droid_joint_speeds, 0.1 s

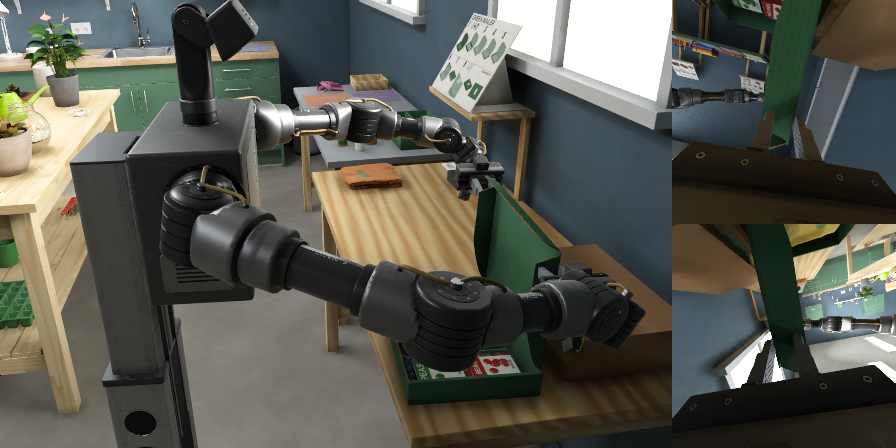R joints 78 33 -87 59 -26 61 57, 668 -132 1099, -1 98 -18, -100 -1 1, 27. L joints 81 39 -96 48 -29 78 50, 666 260 1098, 0 -98 -18, 100 0 -1, 27. Torso joints 799. Base. Camera 222 -1112 1658, 5 91 -41, 100 -7 -2

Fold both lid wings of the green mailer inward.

[-0.02, -0.02, 0.04, 0.07, 0.00, -0.10, 0.02, 0.76, -0.03, 0.03, 0.09, 0.15, -0.03, -0.14, 0.00, 0.75, 0.000, 0.000, 0.000, 0.00]
